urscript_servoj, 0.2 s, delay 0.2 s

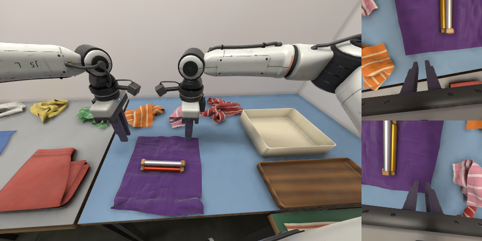R joints 104 33 -101 99 101 -85 -9, 461 -134 57, 0 0 -100, 96 -30 0, 18. L joints 113 19 -115 81 -65 77 -50, 510 91 68, 0 0 -100, -97 26 0, 19. Torso joints 211. Base. Head -15 42. Camera 151 -22 426, 72 -19 -67, -26 -97 0
servoj([1.8187, 0.5805, -1.7635, 1.7251, 1.7710, -1.4876, -0.1548]) # right
rq_move(218) # right
servoj([1.9742, 0.3232, -2.0117, 1.4223, -1.1343, 1.3512, -0.8725]) # left
rq_move(217) # left
set_torso([0.211])
set_base([0.000, 0.000, 0.0000])
set_head([-0.2632, 0.7322])

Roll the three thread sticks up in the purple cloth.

servoj([1.7751, 0.6055, -1.7847, 1.6951, 1.7258, -1.4579, -0.2082]) # right
servoj([1.8771, 0.1630, -2.0100, 1.2373, -1.1491, 1.3225, -0.9120]) # left
set_base([0.000, 0.000, 0.0004])
set_head([-0.2643, 0.7322])
